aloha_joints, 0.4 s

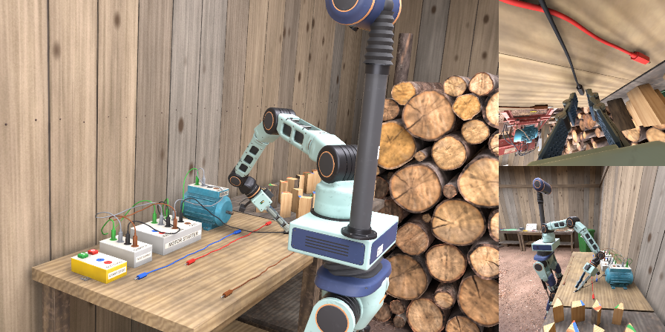R joints 33 73 3 67 -49 69 -40, 396 -439 36, -55 -45 -70, 63 -78 0, 23. Torso joints 426. Base. Camera -438 1335 646, 49 -85 -19, -86 -51 6
[0.572, 1.267, 0.051, 1.165, -0.855, 1.205, -0.700, 0.16, 0.426, 0.000, 0.000, 0.000]

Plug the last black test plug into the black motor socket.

[0.571, 1.284, 0.050, 1.162, -0.856, 1.187, -0.694, 0.17, 0.426, 0.000, 0.000, 0.000]
